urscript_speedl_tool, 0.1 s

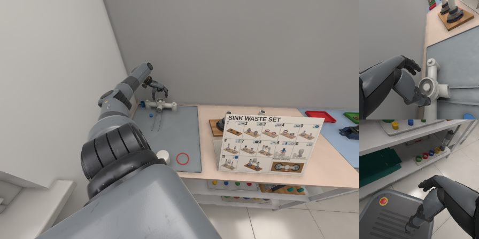R 152 987 -51, -52 85 8, 78 43 46, 96, tips 17 -13 122, 29 106 123, 6 107 125, -18 107 121. L -144 521 741, 1 100 0, -91 1 -42, 75, tips 17 -1 123, 28 -92 125, 6 -93 125, -13 -41 66. Base. Head 54 46. Camera 1465, 0 72 70, 100 0 0

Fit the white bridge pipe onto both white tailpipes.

speedl(in_tool([0.000, 0.000, 0.000, 0.00, 0.00, 0.00]), a=5) # right
rq_move(0) # right
set_thumb([0.000, 0.000, 0.000]) # right
set_index([0.000, 0.000, 0.000]) # right
set_middle([0.000, 0.000, 0.000]) # right
set_ring([0.000, 0.000, 0.000]) # right
speedl(in_tool([0.000, 0.000, 0.000, 0.00, 0.00, 0.00]), a=5) # left
rq_move(55) # left
set_thumb([0.000, 0.000, 0.000]) # left
set_index([0.000, 0.000, 0.000]) # left
set_middle([0.000, 0.000, 0.000]) # left
set_ring([0.000, 0.000, 0.000]) # left
set_base([0.000, 0.000, 0.00])
set_head([0.00, 0.00])
